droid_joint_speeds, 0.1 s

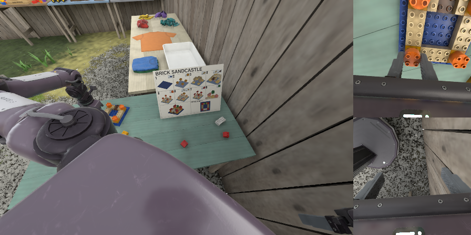R joints 159 66 -139 141 -83 28 110, 315 -266 286, 0 0 -100, 70 -71 0, 110. L joints 81 113 -112 76 -61 10 -97, 140 702 55, 0 0 -100, 48 -88 0, 30. Torso joints 701. Base. Head 39 55. Camera 108 47 660, 44 36 -82, 63 -78 0

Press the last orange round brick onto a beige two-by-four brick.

[0.00, 0.00, 0.00, 0.00, 0.00, 0.00, 0.00, 0.00, 0.00, 0.00, 0.00, 0.00, 0.00, 0.00, 0.00, 0.82, 0.000, 0.000, 0.000, 0.00, 0.00, 0.00]
